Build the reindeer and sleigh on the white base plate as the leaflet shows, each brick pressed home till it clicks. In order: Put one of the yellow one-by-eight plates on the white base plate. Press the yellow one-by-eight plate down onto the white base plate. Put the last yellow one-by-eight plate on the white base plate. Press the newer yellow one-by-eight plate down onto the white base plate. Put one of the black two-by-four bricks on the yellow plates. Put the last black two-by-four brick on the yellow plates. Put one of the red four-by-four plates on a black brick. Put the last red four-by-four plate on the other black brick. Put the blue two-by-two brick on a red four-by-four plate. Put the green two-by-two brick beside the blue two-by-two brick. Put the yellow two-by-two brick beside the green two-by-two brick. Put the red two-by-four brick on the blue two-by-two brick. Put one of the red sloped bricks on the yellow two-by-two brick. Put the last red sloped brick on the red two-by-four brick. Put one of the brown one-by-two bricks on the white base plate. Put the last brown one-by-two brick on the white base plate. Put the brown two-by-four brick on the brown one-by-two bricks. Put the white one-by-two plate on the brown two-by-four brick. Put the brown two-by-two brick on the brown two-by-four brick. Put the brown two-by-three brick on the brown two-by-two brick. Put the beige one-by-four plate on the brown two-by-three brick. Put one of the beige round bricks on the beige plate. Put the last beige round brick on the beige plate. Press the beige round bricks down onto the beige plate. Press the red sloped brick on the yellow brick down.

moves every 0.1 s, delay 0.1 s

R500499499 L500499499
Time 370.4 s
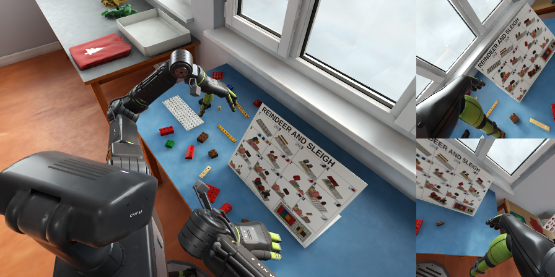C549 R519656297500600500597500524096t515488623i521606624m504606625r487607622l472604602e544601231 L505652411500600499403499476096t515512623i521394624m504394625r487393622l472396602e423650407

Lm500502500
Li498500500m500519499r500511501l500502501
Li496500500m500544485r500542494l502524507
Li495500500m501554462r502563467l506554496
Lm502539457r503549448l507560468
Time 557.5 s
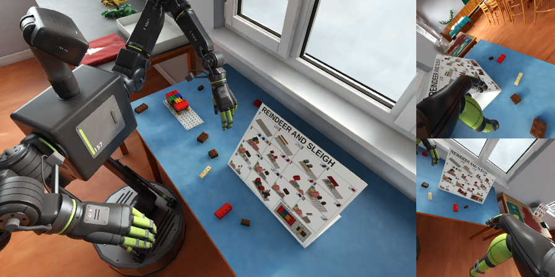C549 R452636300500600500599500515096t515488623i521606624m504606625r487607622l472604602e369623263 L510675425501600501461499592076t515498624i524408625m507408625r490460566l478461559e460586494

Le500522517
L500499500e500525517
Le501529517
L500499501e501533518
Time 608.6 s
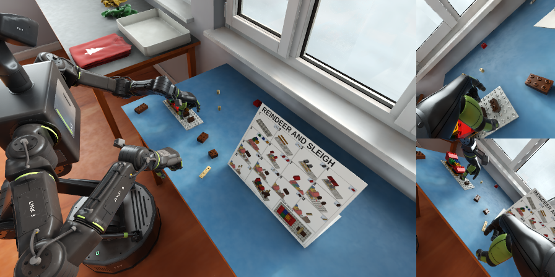C549 R461683372500600500561500579022t515521624i515572625m506543574r490540566l479539560e418635281 L474706466499600501415500447051t515498625i516407626m506457582r490460566l479461560e393686491

Lt500512498i506489498m501441536
Li504493498m502457516
Lm501476501
Lt500501500m500490499
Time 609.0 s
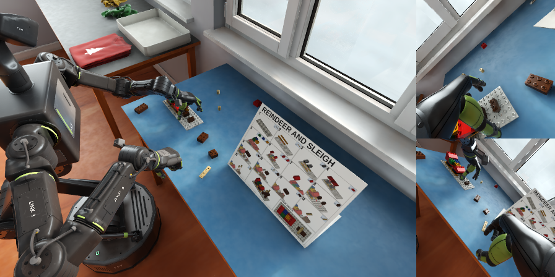C549 R461683372500600500561500579022t515521624i515572625m506543574r490540566l479539560e418635281 L474706466499600501415500447096t515512623i523395624m506402626r490460566l479461560e393686491

hold
hold
hold
L494493503500502500500t500488501i500516501m500513500
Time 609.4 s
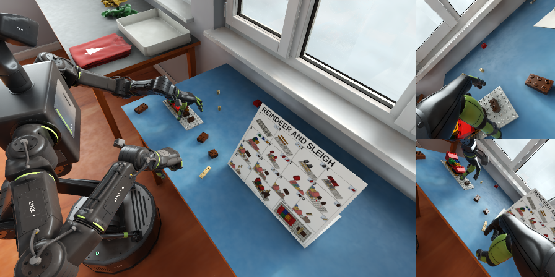C549 R461683372500600500561500579022t515521624i515572625m506543574r490540566l479539560e418635281 L474706466499600501415500447096t515513623i524394624m506394625r490460566l479461560e393686491

L487487505500505500500
L478485507500509500500t500486500i500513500m500512500e486497520
L472486510500513500500t500488500i500512500m500512500
L469488511500516500500t500486500i500513500m500512500
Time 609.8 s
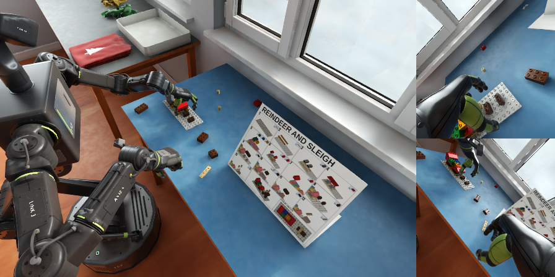C549 R461683372500600500561499579022t515521624i515572625m506543574r490540566l479539560e418635281 L468702468499600501410500456073t515498624i523412625m506408625r490460566l479461560e390686496

L469490511500518500500t500487500i500506500m500512500
L470490511500518500500t500495500i500505500m500505500
L470491510499517500500t500497500m500505500
L470493509499517500500t500501500i500501500m500501500
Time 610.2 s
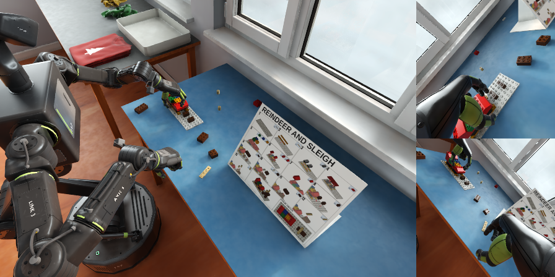C549 R461683372500600500561500579022t515521624i515572625m506543574r490540566l479539560e418635281 L455697473500600501402500481049t515485624i523422625m506421625r490460566l479461560e377684508

L471494510500517500500t500494500i500502500m500503500r500500499l500500499
L472496510500517501500t500498500m500501500l501500500
L472497510500517501500t500492499i500505499m500504499r500500498l501500499
L472499510500517500500t500501500i500499500m501500500r500500501l500500501
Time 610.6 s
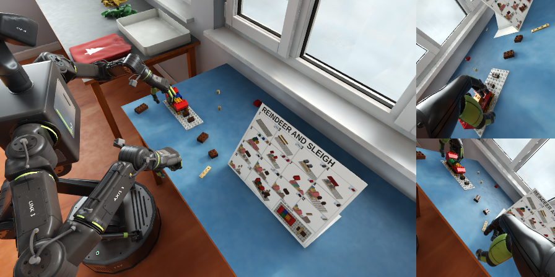C549 R461683372500600500561500579022t515521624i515572625m506543574r490540566l479539560e418635281 L442695477500600501400500507042t515482624i523425625m506424625r490460565l479461559e363680517

L472501510500518500500m500499500r500500501
L472503510499518501500
L472505510499517501500
L471506510500517500500
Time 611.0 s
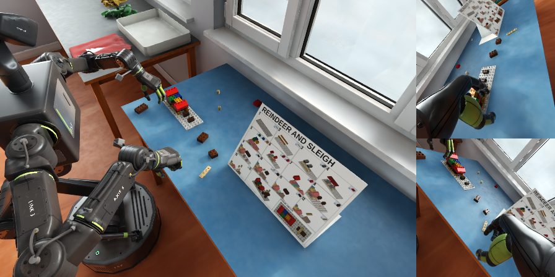C549 R461683372500600500561499579022t515521624i515572625m506543574r490540566l479539560e418635281 L430696481500600500406500533044t515482624i523424625m506423625r490460566l478461560e347672525

L470507510500517500500
L470508510500517501500
L470509510500516501500
L474509509499514500500
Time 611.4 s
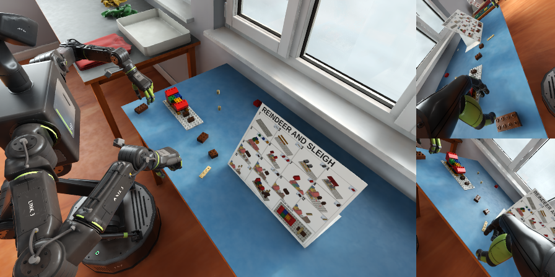C549 R461683372500600500561499579022t515521624i515572625m506543574r490540566l479539560e418635281 L417700486500600500417500556044t515483624i523424625m506423625r490460566l478461560e331658529

L479509507499511500500
L486510505500506501500e503451505
L493511503e503478501
L497507501e501494500
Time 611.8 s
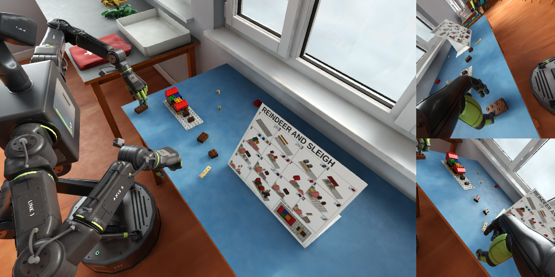C549 R461683372501600500561499579022t515521624i515572625m506543574r490540566l479539560e418635281 L409704489500600500425500566044t515483624i523424625m506423625r490460566l478461560e326634532

R500500500e501501500 L498502500500500500500e499499500
hold
hold
hold
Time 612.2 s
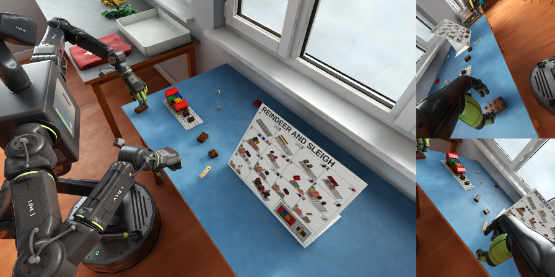C549 R461683372500600500561500579022t515521624i515572625m506543574r490540566l479539560e418635281 L409705489500600500425500566044t515483624i523424625m506423625r490460566l478461560e326632532

hold
hold
L501500499
hold
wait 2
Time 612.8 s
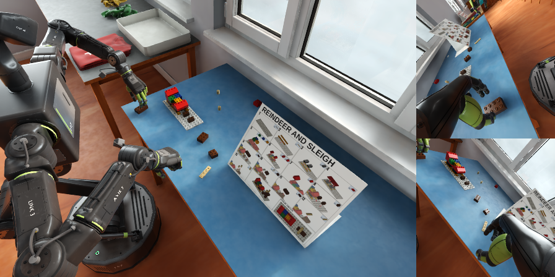C549 R461683372501600500561500579022t515521624i515572625m506543574r490540566l479539560e418635281 L409706489500600500425500566044t515483624i523424625m506423625r490460566l478461560e326634532

hold
L501505502
L502512504500501500500
L502516504
L501516502
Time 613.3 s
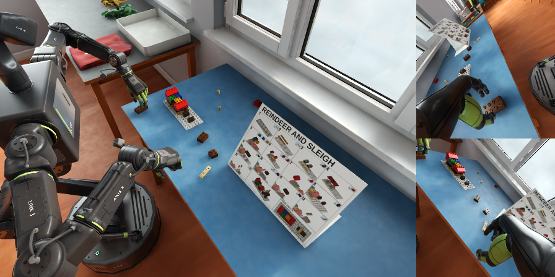C549 R461683372501600500561499579022t515521624i515572625m506543574r490540566l479539560e418635281 L409708489500600500425500567044t515483624i523424625m506423625r490460566l478461560e325639532

L500513501
L501509500t500495500i500505500m500504500
L501505500
L500502500t500495500i500505500m500504500
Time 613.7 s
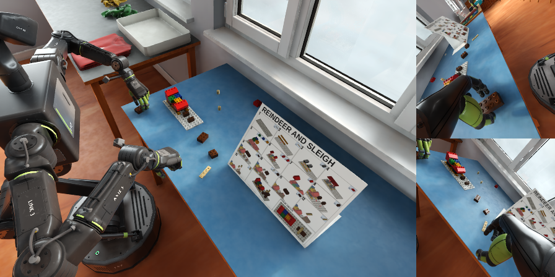C549 R461683372501600500561500579022t515521624i515572625m506543574r490540566l479539560e418635281 L410714490500600500426500567042t515482624i523425625m506424625r490460566l478461560e325647530

Lt500496500i500505500m500504500
L500501500t500496500i500505500m500504500
L500501500i500505500m500504500
Lt500501500i501500500m500504500
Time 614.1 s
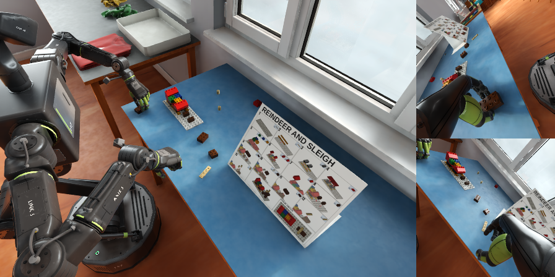C549 R461683372501600500561500579022t515521624i515572625m506543574r490540566l479539560e418635281 L410715490500600500426500567031t515476624i524431626m506430625r490460566l478461560e325648530

L500496500m500504501
L500491500t500495499i500504499m500501500l501500499
L500487500t501484496i499509498m500504498r500500498l501500498
L500484500t502475493i498512497m500508496r500500497l501500497
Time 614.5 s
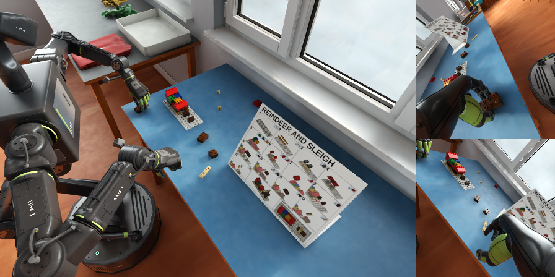C549 R461683372501600500561500579022t515521624i515572625m506543574r490540566l479539560e418635281 L410714490500600500426500567030t515477624i524432625m506433626r490460566l479461560e325647531

L500483499t503474492i498513496m500511495r500500497
L499485499i498514496r500500497l501500497
L500491500r500500497
L500497500r500500497l500500498
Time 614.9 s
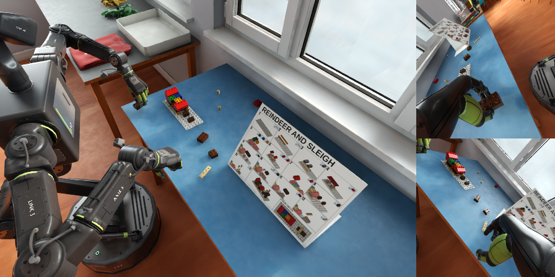C549 R461683372501600500561500579022t515521624i515572625m506543574r490540566l479539560e418635281 L410707490500600500426500567026t515474624i524434625m507433625r490460563l479461557e325638532

Lr500500497l500500498
hold
L501499500t503475492r500499497l500499498
L506494498500498500500
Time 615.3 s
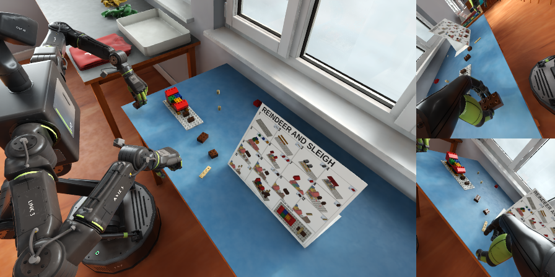C549 R461683372501600500561500579022t515521624i515572625m506543574r490540566l479539560e418635281 L410706490500600500426500567026t515474624i524434625m507433625r490460559l479461554e326637532

L512489497500495500500
L519488495499491500500r499499499l500499499
L526491492499487500500
L529493491499484500500
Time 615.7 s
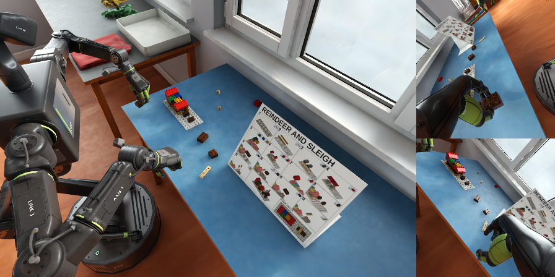C549 R461683372501600500561499579022t515521624i515572625m506543574r490540566l479539560e418635281 L414703489500600499421500561026t515474624i524434625m507433625r490459557l479459552e326649531

L529493491499483500500r500499499l500499499
L527494492499483500500
L527494492499483500500
L526495492499483500500
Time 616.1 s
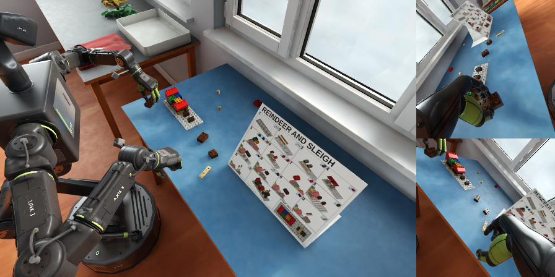C549 R461683372501600500561500579022t515521624i515572625m506543574r490540566l479539560e418635281 L427701485500600497408501540026t515474624i524434625m507433625r490458556l478458551e338666527

L525495492499483500500
L524495493499483499500
L524495493499484499500
L524495492499484499500
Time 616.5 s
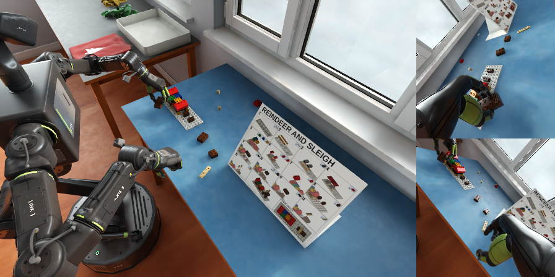C549 R461683372501600500561500579022t515521624i515572625m506543574r490540566l479539560e418635281 L438699481500600496401501515026t515474624i524434625m507433625r490458556l478458551e351676522

L524495492499483500500
L524496493499483500500
L524496493499484499500
L524497492499484499500
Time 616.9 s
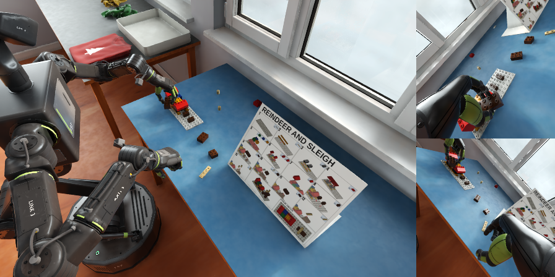C549 R461683372500600500561500579022t515521624i515572625m506543574r490540566l479539560e418635281 L449697478501600494400501490026t515474624i524434625m507433625r490458556l478458551e365681515

L525497492499483499500
L526498492500483499500
L527500492500484499500
L526504492499484499500
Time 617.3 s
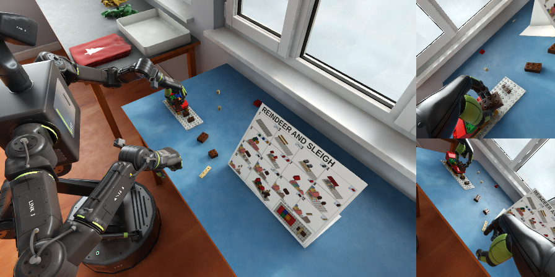C549 R461683372500600500561500579022t515521624i515572625m506543574r490540566l479539560e418635281 L461696474504600494406502466026t515474624i524434625m507433625r490458556l478458551e379684507

L523509493499485499500t504475492r500499500
L515515495500488499500
L507517497500491498500
L502515499500495499500
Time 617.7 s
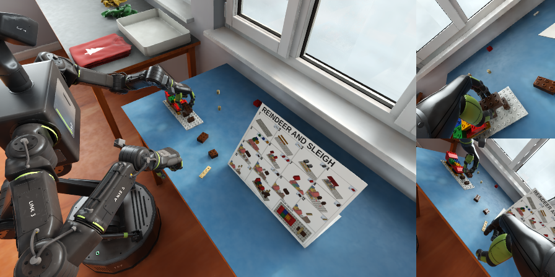C549 R461684372500600500561500579022t515521624i515572625m506543574r490540566l479539560e418635281 L471700471506600494416502446026t516474624i524434625m507433625r490457556l478458551e388686498

L499511500
L499506501
hold
hold
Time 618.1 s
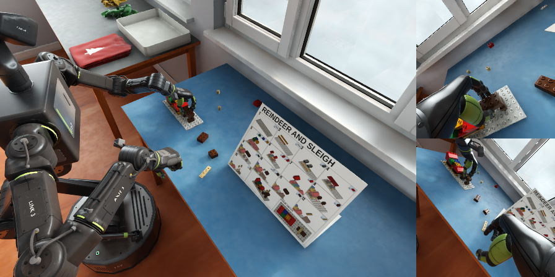C549 R461683372500600500561500579022t515521624i515572625m506543574r490540566l479539560e418635281 L472706471507600495418502442026t516474624i524434625m507433624r490457556l478458551e387688496

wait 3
L498498501
hold
L498498501
hold
hold
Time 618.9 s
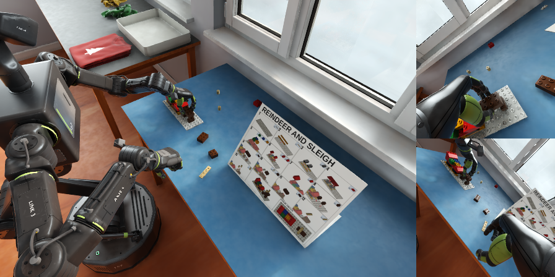C549 R461683372500600500561500579022t515521624i515572625m506543574r490540566l479539560e418635281 L471705471507600495418503442026t516474624i524434625m507433624r490457556l478458551e386688496

L498501500499501500500
L498503500499503500500
L499503501
L499503501
L499503500
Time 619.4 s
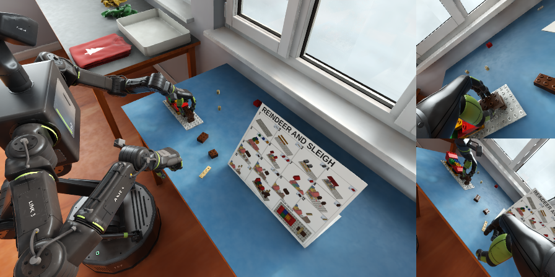C549 R461683372500600500561500579022t515521624i515572625m506543574r490540566l479539560e418635281 L471707471507600494417502445026t516474624i524434625m507433624r490457556l478458551e385688497

L499503500
L499503501
L499504501
L498506501
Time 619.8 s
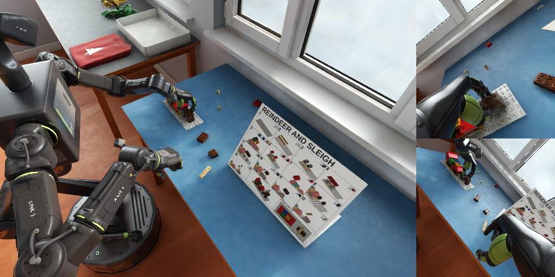C549 R461683372500600500561500579022t515521624i515572625m506543574r490540566l479539560e418635281 L471708471507600494417502445026t516475624i524434625m507433624r490457556l478458551e385689496

L498508501
L499510501
L499510501
hold
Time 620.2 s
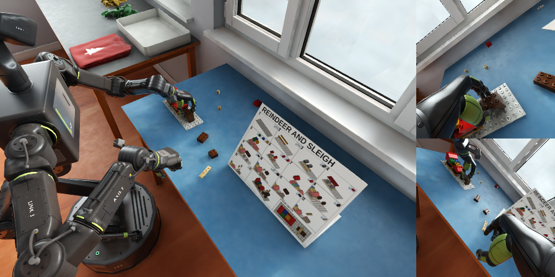C549 R461683372501600500561499579022t515521624i515572625m506543574r490540566l479539560e418635281 L471709471508600494417503445026t516474624i524434625m507434624r490457556l478458551e384689496

hold
L499503501
L498499501t502481495i498510497m499507498
L499498501t501494499i499504499m500503499
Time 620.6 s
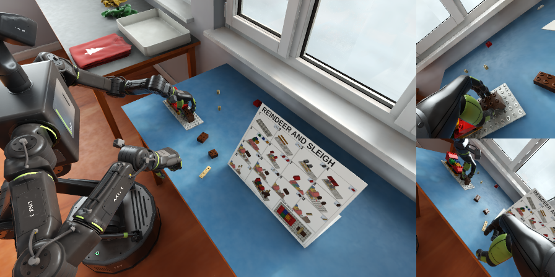C549 R461683372501600500561499579022t515521624i515572625m506543574r490540566l479539560e418635281 L471709471507600494417503445026t516474624i524434625m507433624r490457556l478458551e384689496

Lt500501500i500499500m500499500
Lt500503500i500497500m500497500
Lt500503500i500496500m500496500
hold
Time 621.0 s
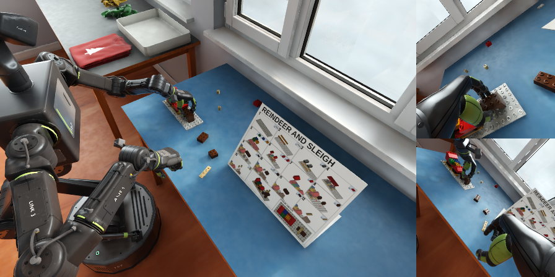C549 R461683372500600500561500580022t515521624i515572625m506543574r490540566l479539560e418635281 L471709471506600494417502445030t516477624i524432625m507431625r490457556l478458551e385689496

Li500497500m500499500r500501501l500501501
Lr500500503l500500503
L499498500m500499500r500501504l500501504
L499492500t499500500r500503504l501503504
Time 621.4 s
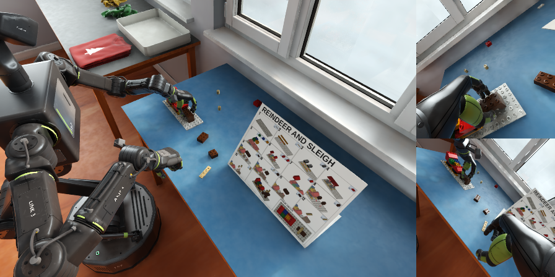C549 R461683372500600500561500579022t515521624i515572625m506543574r490540566l479539560e418635281 L471709471507600494417502445035t516479624i524428625m507429625r490458557l478459552e385689496

L499484501m500499501r500502505l501502505e506493504
L500476502501502500500r500501505
L502470503501504500500t500506500i499494500m500494500
L506464505502509501500t500517500i499483500m500483500r500500502l500500502
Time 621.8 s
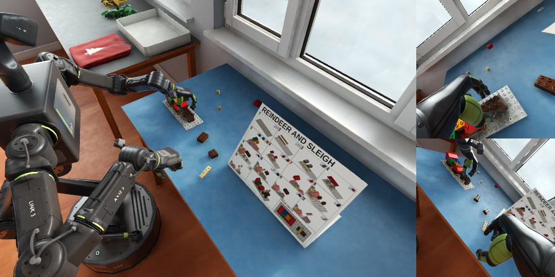C549 R461684372500600500561500579022t515521624i515572625m506543574r490540566l479539560e418635281 L471703471506600494416502446036t515479624i524427625m507428625r490460564l479461558e387686498

L508461508503513501500
L509461510504515501500r500500501
L509463509504516500500
L510464509504516500500
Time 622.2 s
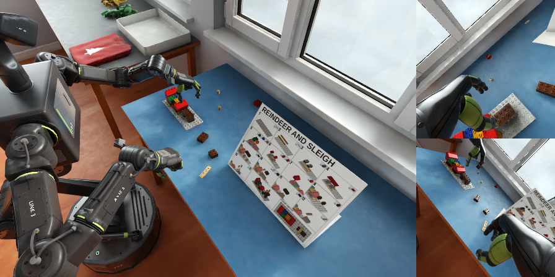C549 R461683372500600500561500579022t515521624i515572625m506543574r490540566l479539560e418635281 L475687474504600498408503461068t515495624i523411626m507411625r490460566l478461560e393678501

L510465510504516500500
L510466510504516500500
L509467509504515499500
L508470508503512499500
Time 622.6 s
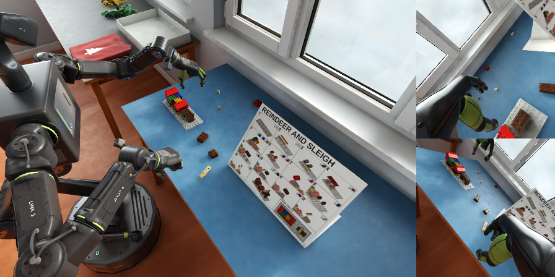C549 R461683372500600500561500579022t515521624i515572625m506543574r490540566l479539560e418635281 L480672479504600503401504485070t515496624i523411625m507411625r490460566l478461560e398668504

L506474507502510499500
L505479506502507499500
L503484505501505499500
L501491502
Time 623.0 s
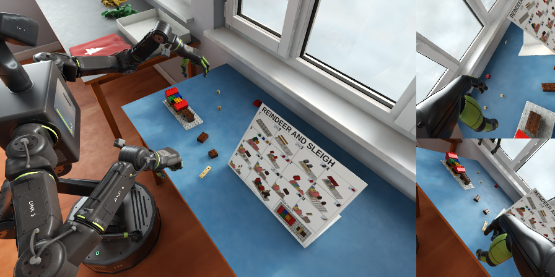C549 R461683372500600500561500579022t515521624i515572625m506543574r490540566l479539560e418635281 L483661482506600506400505501070t515496624i523411625m507411625r490460566l478461560e401660505

hold
hold
hold
hold
Le499497503
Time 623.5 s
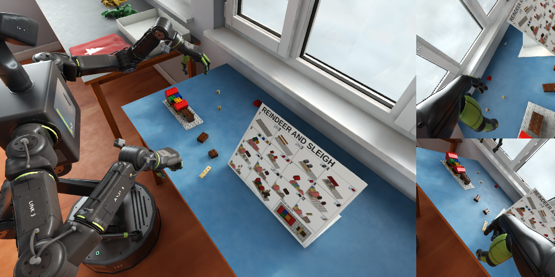C549 R461683372500600500561500579022t515521624i515572625m506543574r490540566l479539560e418635281 L484659482506600506400506503070t515496624i523411625m507411625r490460566l478461560e402658505

Le496489510
Le493482515
L499498501500500500500e492478516
L499499500e492477515
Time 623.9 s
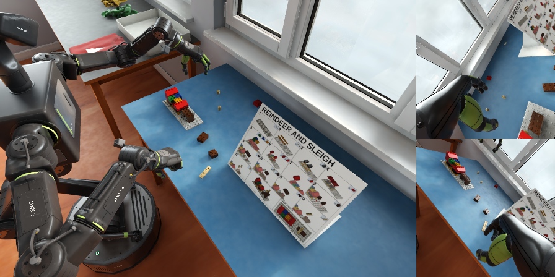C549 R461683372500600500561499579022t515521624i515572625m506543574r490540566l479539560e418635281 L484659482506600506400506503070t515496624i523411625m507411625r490460566l478461560e400654509

Le492477514
Le491477513
Le492475511
Le492478509
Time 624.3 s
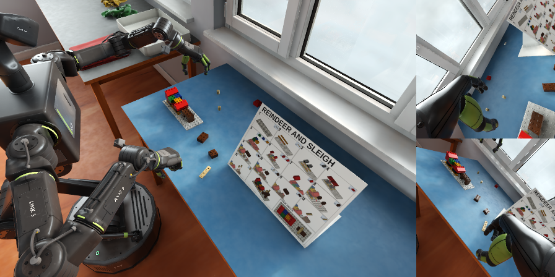C549 R461683372500600500561500579022t515521624i515572625m506543574r490540566l479539560e418636281 L484659482506600507400506503070t515496624i523411625m507411625r490460566l478461560e397644515

hold
hold
hold
hold
hold
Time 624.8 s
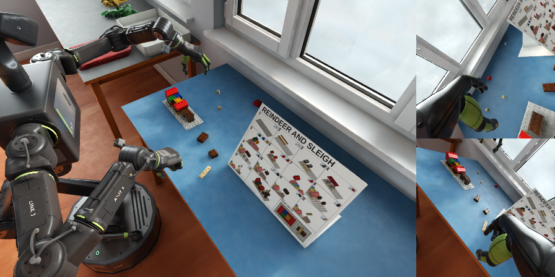C549 R461683372500600500561500579022t515521624i515572625m506543574r490540566l479539560e418635281 L484659482506600506400506503070t515496624i523411625m507411625r490460566l478461560e395638517

Lt500502500i499497500m499505499
Lt500507500i497492500m498522491
Lt500512500i494487500m499541469
Lt500513499i493488498m501537456
Lt500509498m502519462
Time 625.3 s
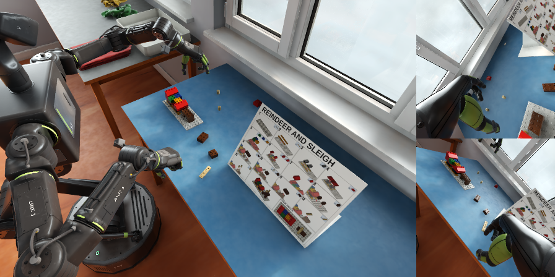C549 R461683372500600500561500579022t515521624i515572625m506543574r490540566l479539560e418635281 L484659482506600506400506503069t515506624i519399625m505446604r490460566l478461560e395639517

Li498497499
hold
hold
hold
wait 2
